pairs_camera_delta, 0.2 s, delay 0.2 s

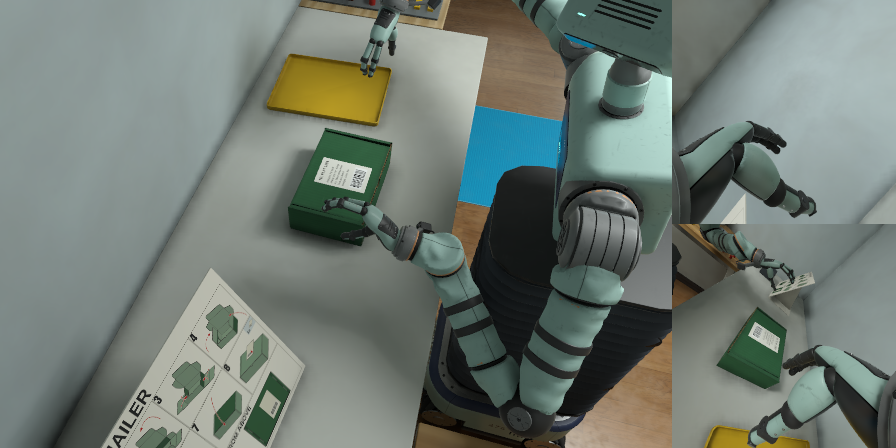R 100 -366 1267, -1 60 80, -60 64 -49, 80, tips 13 -7 104, 18 86 105, 3 86 105. L 4 -7 1033, -87 4 49, 38 68 62, 70, tips 12 2 105, 18 -80 105, 3 -81 105. Base. Camera 1812, 1 -60 -80

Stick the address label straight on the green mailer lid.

R: position x=+0 y=-1 z=+0 grip=+1 thumb thumb_x=+0 thumb_y=+0 thumb_z=+0 index index_x=+0 index_y=+0 index_z=+0 middle middle_x=+0 middle_y=+0 middle_z=+0 | L: position x=-2 y=+0 z=-2 rotation rx=+0.0 ry=-0.1 rz=-0.1 grip=-1 thumb thumb_x=+0 thumb_y=+0 thumb_z=+0 index index_x=+0 index_y=+0 index_z=+0 middle middle_x=+0 middle_y=+0 middle_z=+0 | base forward=+0 left=+0 turn_left=+0.0
